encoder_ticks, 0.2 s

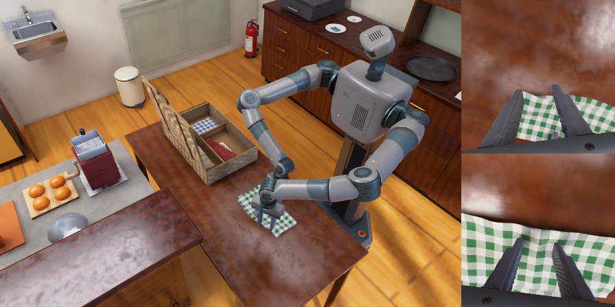R joints 88 13 -120 103 69 -62 98, 560 -19 22, 17 -1 -99, 0 100 -1, 46. L joints 94 17 -113 73 -78 70 78, 703 98 121, -3 -2 -100, 42 -91 0, 46. Torso joints 803. Base. Camera 1287 687 1403, -39 -58 -71, -82 58 -1
3054,2196,678,3220,2835,1343,3166,46,3114,2246,761,2880,1161,2846,2930,46,803,0,0,2048

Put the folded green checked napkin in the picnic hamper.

3053,2197,678,3223,2834,1343,3168,46,3114,2246,761,2880,1160,2845,2930,46,803,0,0,2048
